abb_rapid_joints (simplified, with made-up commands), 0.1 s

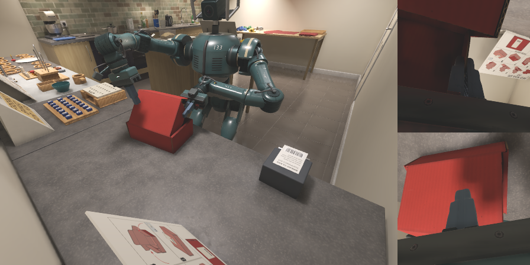R joints 107 6 -105 36 -53 92 27, 602 -61 182, -8 27 -96, 4 -96 -28, 0. L joints 67 35 -82 126 -3 -93 86, 519 101 125, 96 4 -27, -5 100 -3, 2. Torso joints 284. Base. Camera 1038 473 480, -71 -41 -58, -49 87 -1
T_ROB_R: MoveAbsJ [106.8,6.4,-105.3,36.2,-53.2,92.1,27.0], v10, fine, tool0;
T_ROB_R: g_MoveTo 0.0;
T_ROB_L: MoveAbsJ [66.5,35.2,-82.2,126.3,-3.3,-92.6,86.2], v10, fine, tool0;
T_ROB_L: g_MoveTo 2.1;
Set_torso [283.7];
Set_base [0.0,0.0,0.0];

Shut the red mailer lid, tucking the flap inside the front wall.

T_ROB_R: MoveAbsJ [104.3,0.9,-104.3,29.5,-52.1,94.4,26.4], v300, fine, tool0;
T_ROB_L: MoveAbsJ [66.5,35.2,-82.0,126.2,-2.9,-92.6,86.3], v20, fine, tool0;
T_ROB_L: g_MoveTo 0.4;
